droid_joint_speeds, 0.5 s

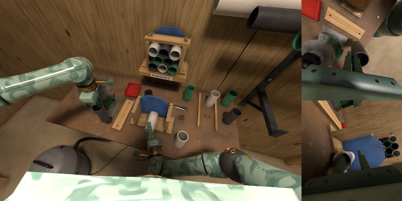R joints 34 8 -110 74 -32 -99 62, 382 28 63, 97 24 -4, 4 0 100, 36. L joints 65 53 -76 107 103 -103 -3, 429 263 182, 0 0 -100, -100 -3 0, 4. Torso joints 416. Base. Head 3 54. Camera 115 4 663, 59 3 -81, 5 -100 0

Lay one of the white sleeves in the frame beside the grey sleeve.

[-0.05, 0.01, 0.01, 0.06, -0.02, -0.06, -0.03, 0.67, -0.17, -0.03, -0.04, 0.50, -0.33, 0.20, 0.32, 1.00, 0.000, 0.000, 0.000, 0.000, 0.00, 0.00]
